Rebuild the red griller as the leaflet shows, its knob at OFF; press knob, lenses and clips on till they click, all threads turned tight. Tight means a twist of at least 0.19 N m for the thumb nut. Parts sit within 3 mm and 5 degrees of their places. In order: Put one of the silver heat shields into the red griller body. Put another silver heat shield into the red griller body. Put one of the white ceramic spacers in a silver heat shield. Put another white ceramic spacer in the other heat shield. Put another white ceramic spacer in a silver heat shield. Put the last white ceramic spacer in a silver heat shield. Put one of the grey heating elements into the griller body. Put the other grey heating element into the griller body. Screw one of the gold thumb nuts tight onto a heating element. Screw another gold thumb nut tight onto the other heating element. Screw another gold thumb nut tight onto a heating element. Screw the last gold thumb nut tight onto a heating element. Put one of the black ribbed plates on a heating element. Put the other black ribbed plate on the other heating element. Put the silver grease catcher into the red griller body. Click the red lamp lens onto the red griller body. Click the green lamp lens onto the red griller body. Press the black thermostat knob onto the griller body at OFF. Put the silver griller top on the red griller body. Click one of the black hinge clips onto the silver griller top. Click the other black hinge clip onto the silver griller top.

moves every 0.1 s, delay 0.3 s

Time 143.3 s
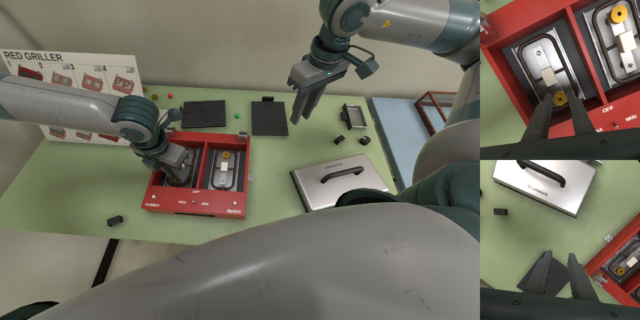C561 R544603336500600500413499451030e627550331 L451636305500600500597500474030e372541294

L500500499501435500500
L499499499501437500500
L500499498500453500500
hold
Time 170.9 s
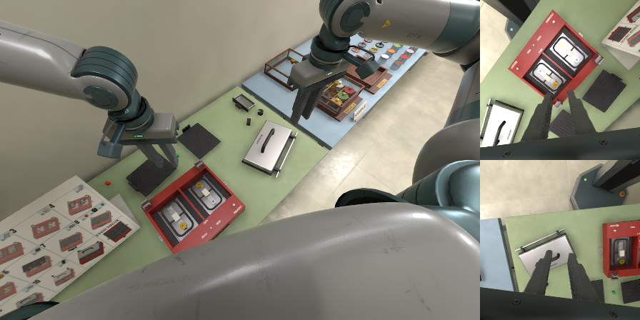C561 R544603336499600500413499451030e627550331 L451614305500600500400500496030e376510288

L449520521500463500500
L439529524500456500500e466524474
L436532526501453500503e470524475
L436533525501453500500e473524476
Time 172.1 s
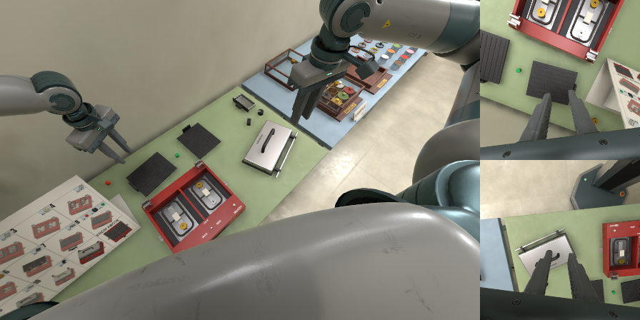C561 R544603336499600500413499451030e628550331 L400639325500600499481499402033e351533267

L437533489501453500500
L438532485501453500500e490519477
L437532481500453501500e492516478
L437532477500453501500e493517479
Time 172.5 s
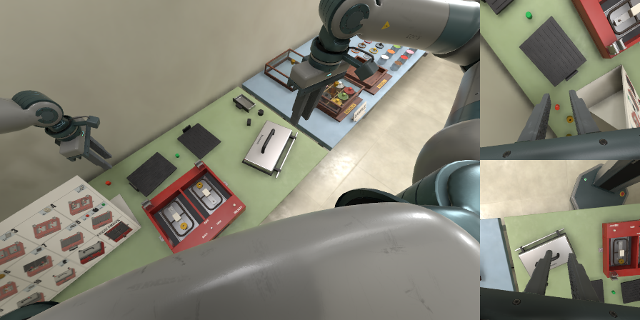C561 R544603336500600500413500451030e628551331 L378652325500600500540499408036e345545257

L437532474500453501503e494518481
L439533473500454500500e495520481
L441532474500456501500e498519488
L447531477500460501500e500518492
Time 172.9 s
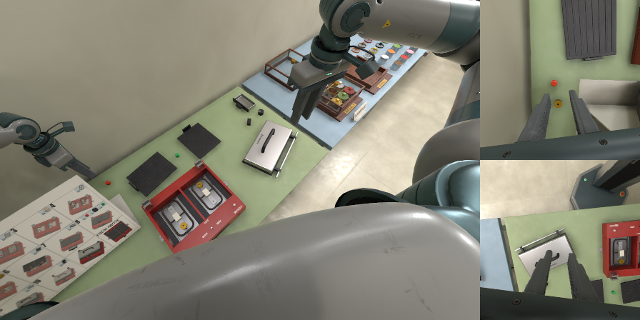C561 R544603336500600500413500451030e628550331 L354663319501600500585499447036e341551248

L455528480501466501500e501517498
L469525486501477501500
L483518492500487501500
L494510497500495501500
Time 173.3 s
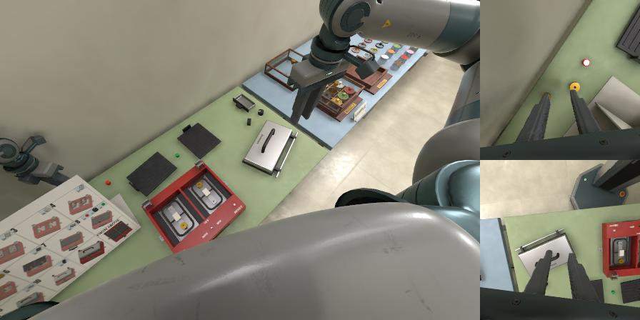C561 R544603336500600500413500451030e628551331 L333676310501600500600499501039e340558242

hold
hold
hold
hold
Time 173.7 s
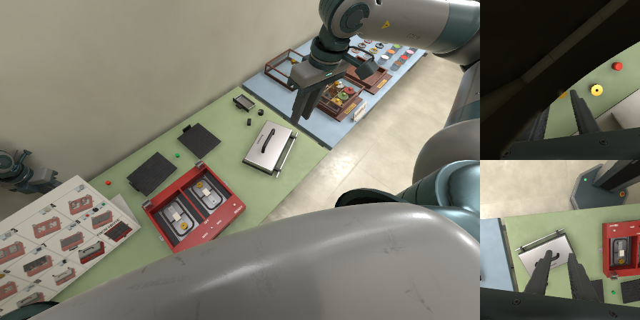C561 R544603336500600500413500451030e628551331 L324684307500600500597500523039e341562242

hold
L502498499
hold
L502498499
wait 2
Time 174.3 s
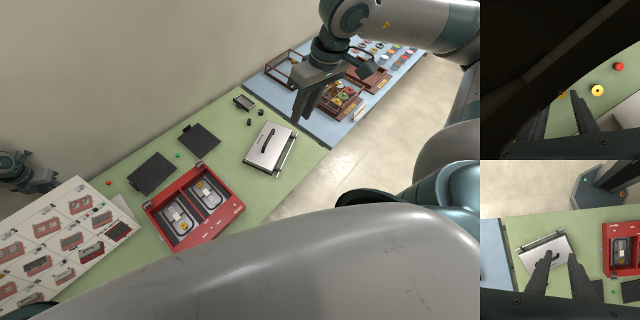C561 R544603336500600500413500451030e628551331 L324684307500600500597500522039e341563242

L502505498
L503512497
L503518497
L502519498
L501517499
L501514499
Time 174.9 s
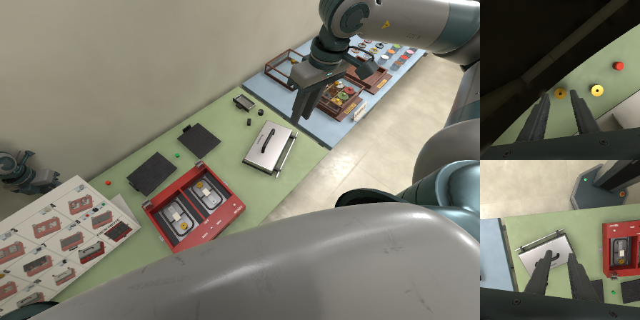C561 R544603336500600500413500451030e628551331 L325686306500600500597500522039e341564242

L501508499
hold
hold
L500498499500499500476
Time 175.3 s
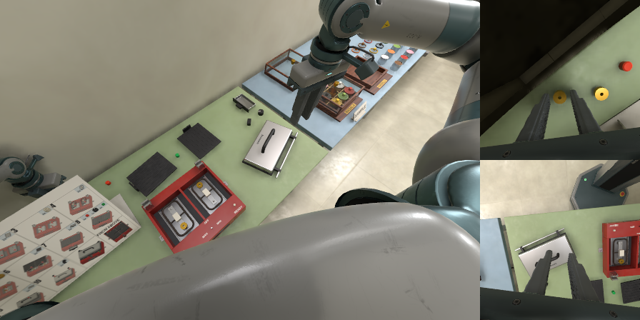C561 R544603336500600500413500451030e628551331 L325692306500600500597500522039e342568244

hold
hold
hold
L501499499
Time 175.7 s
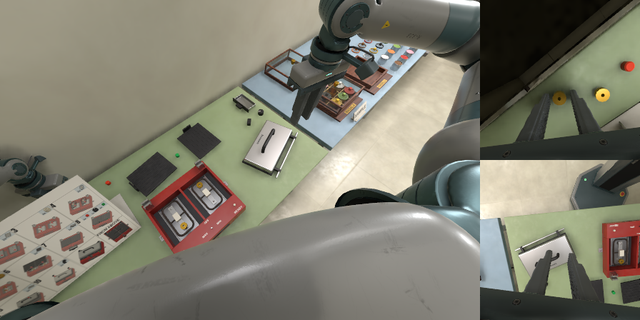C561 R544603336500600500413500451030e628551331 L325694306500600500597500523028e343569245

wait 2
L501487499
L501473499
L501455499e492471487
L501442499
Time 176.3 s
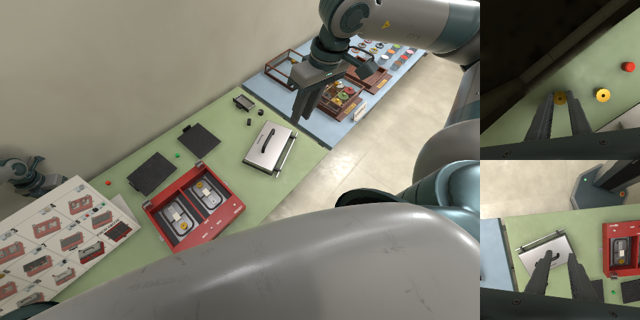C561 R544603336500600500413500451030e628551331 L325693306500600500597500523025e343569245

L501434499
L503433499
L508436501e495471482
L517442504500498499500e496476489
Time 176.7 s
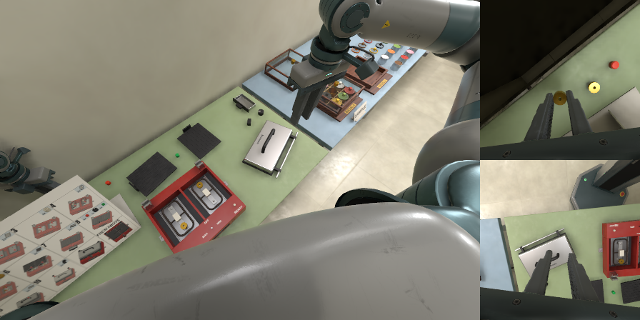C561 R544603336500600500413500451030e628551331 L325677306500600500597500523025e340560239

L532459510500495499500e500482499
L547477514499493500500e502490511
L558494518499492500500e505495524
L562504520500491500500e507497532
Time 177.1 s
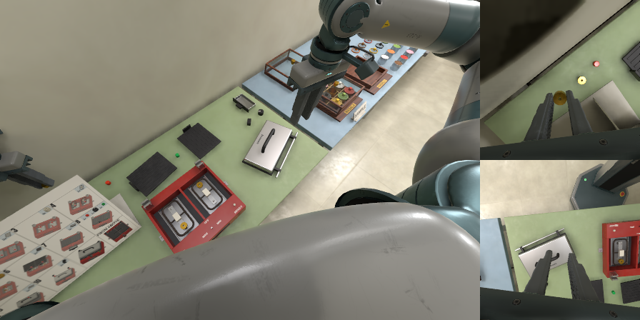C561 R544603336500600500413500451030e628551332 L329655307500600501597500525025e337549231

L564509520500491499500
L564509519500491499500
L564510517500491499500
L564510517501490499500e514506541
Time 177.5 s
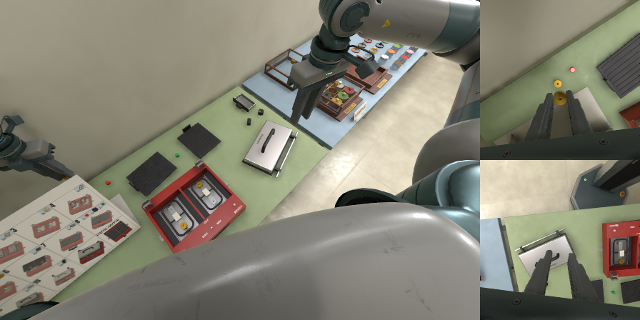C561 R544602336500600500413500451030e628550331 L349653314499600500594501535025e338546237

L565511514501490499500e516505542
L565511512500490499500
L565511507500490500500
L566511504500490500500
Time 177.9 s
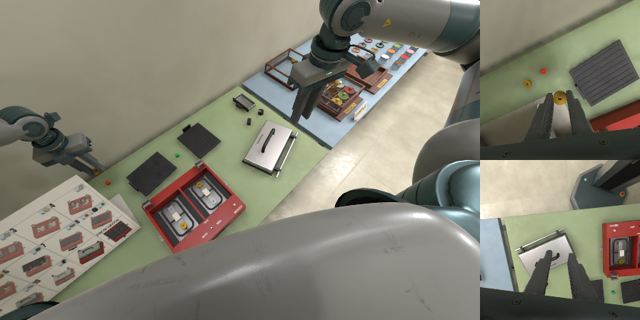C561 R544602336500600500413500451030e628550331 L372657321500600500589500546025e342547250

L566511500500490500500e522510539
L566511496500490499500
L565510493501490499500
L564511489501490499500
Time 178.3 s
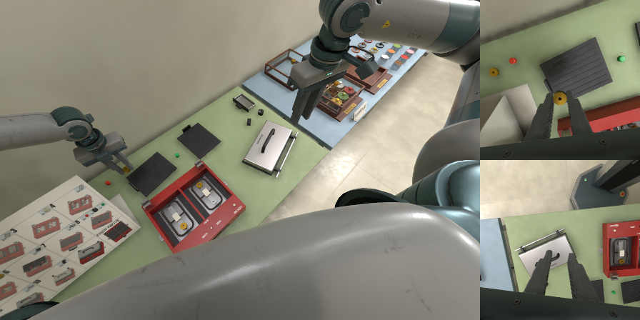C561 R544603336500600500413500451030e628550331 L395661323499600500582501557025e349550264

L564511485500490499500e527518533
L563511482500490499500
L562511479500491500500
L561511477500491500500
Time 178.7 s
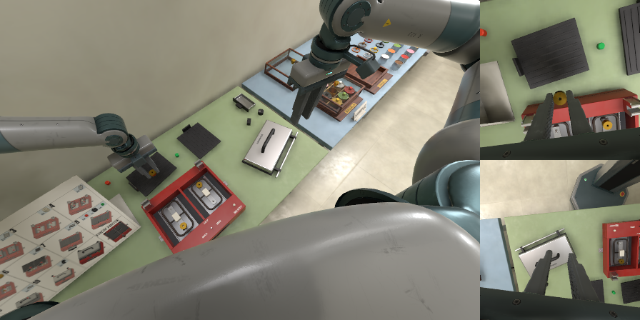C561 R544602336500600500413500451030e628550331 L419665321500600501574500567025e357555277

L561511476500491499500e537527529
L561510475500491499500
L559511474500491499500
L558511474500491499500
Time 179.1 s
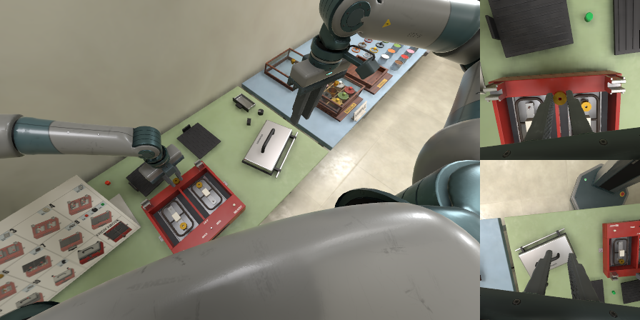C561 R544603336500600500413500451030e627550331 L442670314499600500566500575025e368563289

L552512477500491499500e541531518
L545513480500493500500e539528515
L531514486500495500500e528522509
L518513491
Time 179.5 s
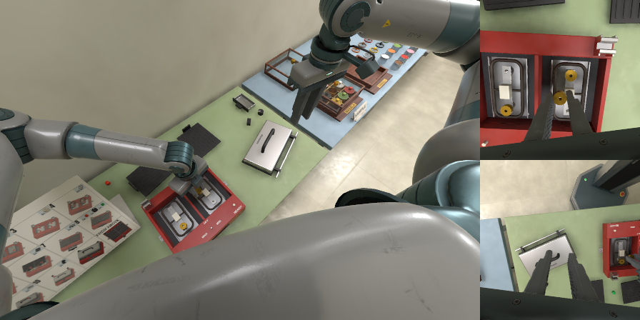C561 R544603336500600500413500451030e627550331 L463674305500600500557500582025e382574298

L507508495
hold
hold
hold
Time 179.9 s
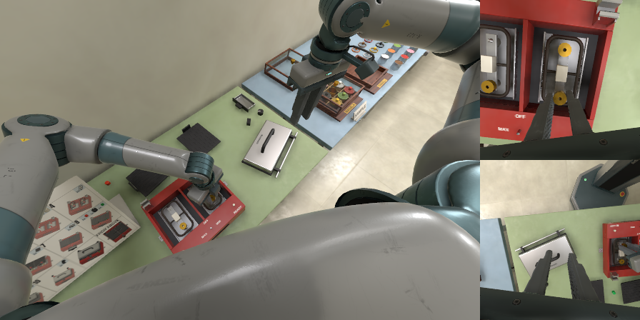C561 R544603336499600500413499451030e627550331 L474679300500600500552500586025e393583302

hold
hold
hold
L498500499
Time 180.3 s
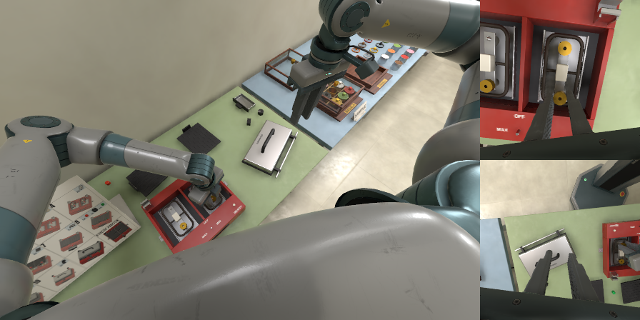C561 R544603336500600500413499451030e627550331 L474680300500600500552500586025e394584302

hold
L498500498
hold
hold
hold
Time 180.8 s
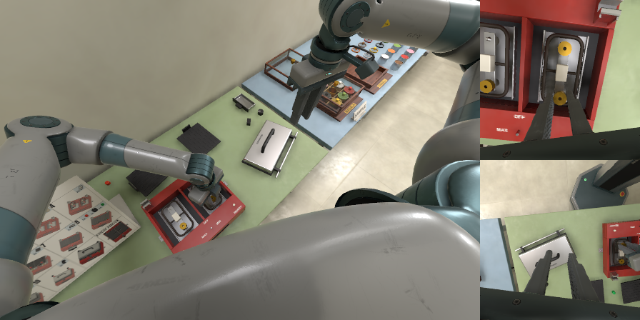C561 R544603336500600500413499451030e627550331 L474680300500600500552500585025e394584302

L499500499
hold
L499502499
L499503498
L499505498
L499505498
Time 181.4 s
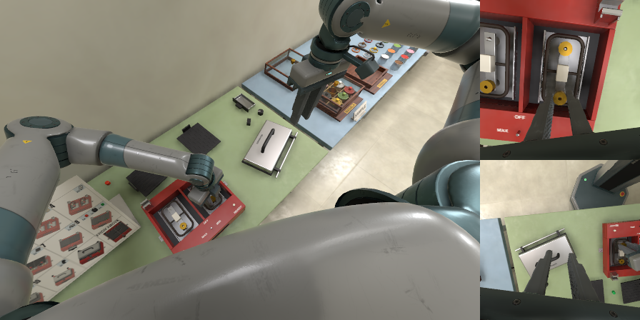C561 R544603336499600500413499451030e627550331 L474680300500600500552500585025e394584302

L499505499
L499505499501499500500
hold
L499502499
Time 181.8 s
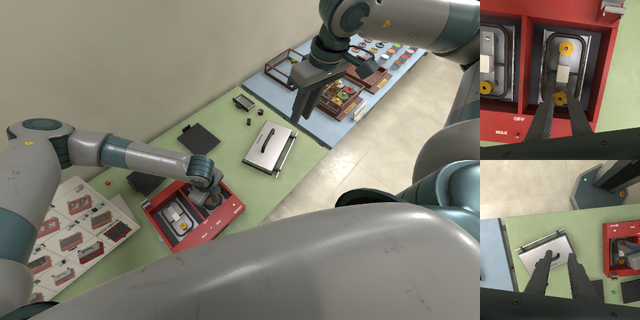C561 R544603336500600500413499451030e627550331 L474682300500600500552500585025e394585301

hold
hold
L499501499500522500500e506488508
L499501499500543500500
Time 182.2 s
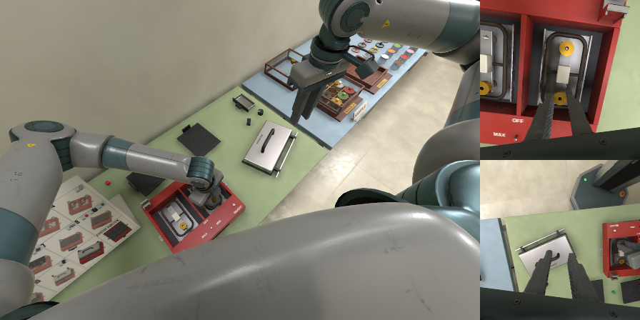C561 R544603336499600500413499451030e627550331 L473683300500600500551500586025e394587301

L500501499500557500500e515470519
L500501499501561500500
L500501499501562500500e521466520
L500501499501562501500
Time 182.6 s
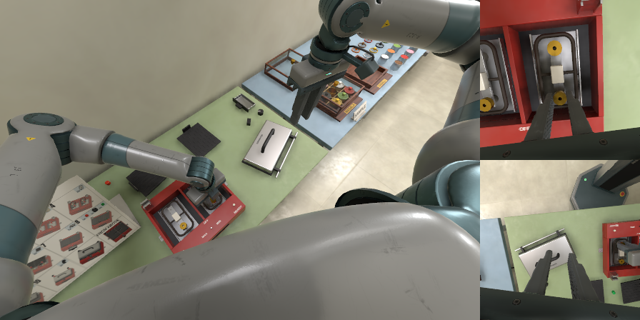C561 R544603336500600500413500451030e627550331 L474683300500600500576500565025e395583303

L500501499500561501500
L500501499500561501500e529468517
L500501499500562500500
L500500499501562500500e533466515
